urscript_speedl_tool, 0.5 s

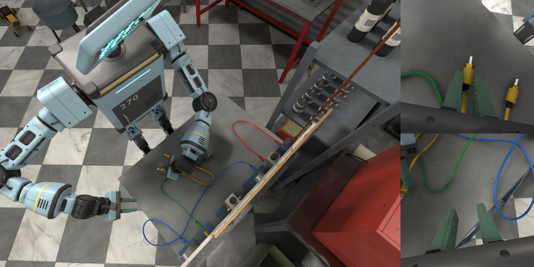R -327 973 120, 65 75 11, 16 1 -99, 29. L -218 1057 306, -61 78 12, 16 -2 99, 15. Base. Camera 1096, -3 90 44, 100 3 0

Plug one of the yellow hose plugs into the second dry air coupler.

speedl(in_tool([0.000, 0.000, 0.000, 0.00, 0.00, 0.00]), a=5) # right
rq_move(187) # right
speedl(in_tool([0.017, 0.120, -0.089, 0.44, 0.01, -0.55]), a=5) # left
rq_move(255) # left
set_base([0.000, 0.000, 0.000])
